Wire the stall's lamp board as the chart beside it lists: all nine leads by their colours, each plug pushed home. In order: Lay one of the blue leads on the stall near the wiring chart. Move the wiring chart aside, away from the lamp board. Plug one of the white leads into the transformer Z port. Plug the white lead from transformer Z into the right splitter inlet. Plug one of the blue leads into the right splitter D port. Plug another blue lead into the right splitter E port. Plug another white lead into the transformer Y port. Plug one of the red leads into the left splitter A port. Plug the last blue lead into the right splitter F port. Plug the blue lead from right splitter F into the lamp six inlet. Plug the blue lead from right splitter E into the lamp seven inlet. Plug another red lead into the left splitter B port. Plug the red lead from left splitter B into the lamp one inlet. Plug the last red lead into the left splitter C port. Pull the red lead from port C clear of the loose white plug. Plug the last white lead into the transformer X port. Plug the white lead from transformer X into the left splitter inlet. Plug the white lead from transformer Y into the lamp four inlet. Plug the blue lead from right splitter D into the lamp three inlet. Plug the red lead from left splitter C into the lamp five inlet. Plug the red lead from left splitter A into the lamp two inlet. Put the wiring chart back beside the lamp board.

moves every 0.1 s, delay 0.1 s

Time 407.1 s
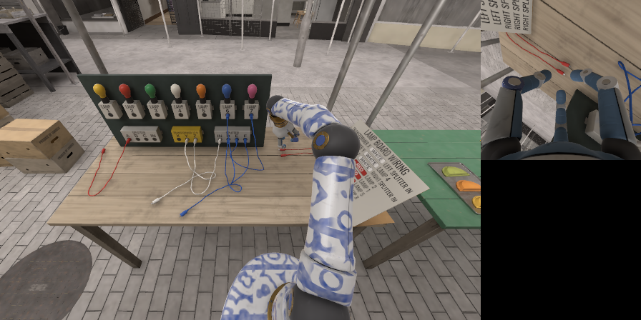C546 R553645418526595517405523519036t500474647i523513646m478513646e553570329 E500546

R475510483487517524500e499515510
R476504488489512520500e499514509
R481501492492508515500e500511507
R487500495495505510500
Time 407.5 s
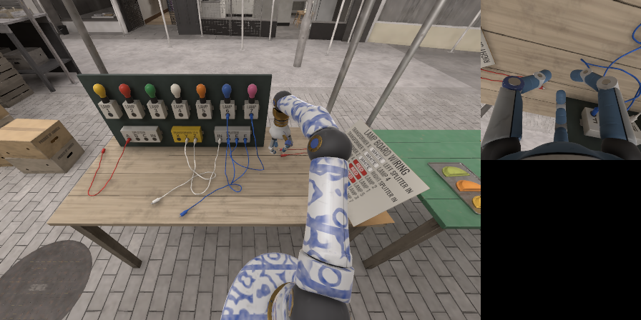C546 R544647413504600502405503532036t500474647i523513646m478513646e553575332 E500546

R494500498
hold
hold
hold
B502498500
